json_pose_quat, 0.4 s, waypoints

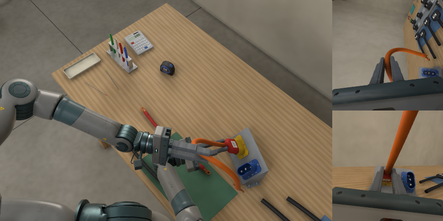R 475 -537 131, 24 -97 4, -97 -24 -2, 23. L 330 -438 380, -24 -97 -3, -31 11 -94, 18. Camera -50 -337 1288, 52 2 -86, -2 -100 -3
{"right": {"position": [0.475, -0.537, 0.131], "rotation": [0.438, 0.541, -0.435, 0.572], "gripper": 0.023}, "left": {"position": [0.330, -0.438, 0.380], "rotation": [0.197, 0.033, -0.718, 0.667], "gripper": 0.018}}

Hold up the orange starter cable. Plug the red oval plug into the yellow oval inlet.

{"right": {"position": [0.476, -0.535, 0.135], "rotation": [0.425, 0.557, -0.442, 0.560], "gripper": 0.000}, "left": {"position": [0.333, -0.445, 0.382], "rotation": [0.188, 0.035, -0.721, 0.666], "gripper": 0.000}}
